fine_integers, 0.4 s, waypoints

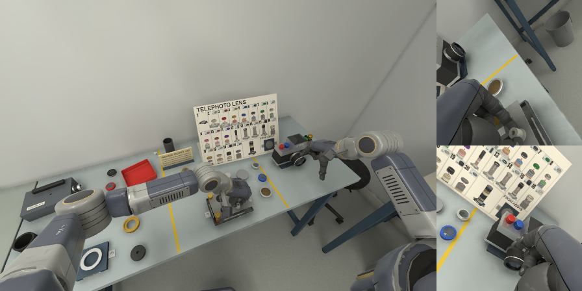R 484 -399 191, 0 0 -100, 98 17 0, 70, tips 15 -13 123, 15 102 125, 6 43 74, -10 40 66, -21 39 60. L 420 -124 72, 0 0 -100, -21 98 0, 3, tips 15 -32 125, 16 -56 126, 6 -45 63, -11 -42 56, -22 -42 51. Base. Camera 114 -11 703, 70 -8 -71, -11 -99 0
48403,-39944,19150,-20174,-24016,16,7041,1540,-1255,12291,1541,10235,12482,627,4336,7427,-987,4034,6583,-2145,3853,5974,41980,-12355,7180,-3395,31231,16,294,1506,-3223,12470,1598,-5570,12609,629,-4466,6295,-1057,-4245,5590,-2218,-4210,5074,0,0,0

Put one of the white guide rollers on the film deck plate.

48413,-39937,19146,-20176,-24019,27,7061,1513,-1187,12345,1544,10570,12352,614,4280,7450,-961,3999,6665,-2120,3857,5974,41998,-12338,6579,-3406,31233,18,0,1595,-4316,12122,1807,-4531,12281,626,-4459,6272,-1078,-4269,5562,-2180,-4207,5070,1,27,4
